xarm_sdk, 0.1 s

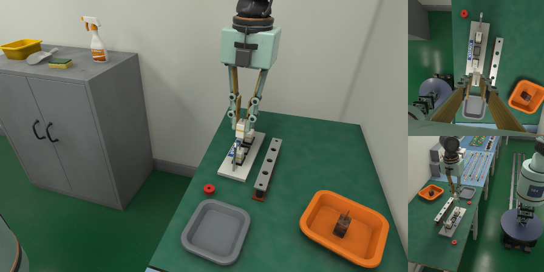R 496 -584 183, -2 1 -100, -12 -99 0, 23. Base. Camera -114 -667 543, 79 25 -56, 30 -95 0
arm.set_servo_cartesian([495.7, -584.2, 182.9, -179.8, 1.3, -6.7])
arm.set_gripper_position(109)
base.move(0.0, 0.0, 0.0)

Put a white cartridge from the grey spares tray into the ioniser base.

arm.set_servo_cartesian([550.9, -585.8, 156.0, -179.9, -0.1, -6.3])
arm.set_gripper_position(0)
base.move(-0.2, 0.0, 0.0)
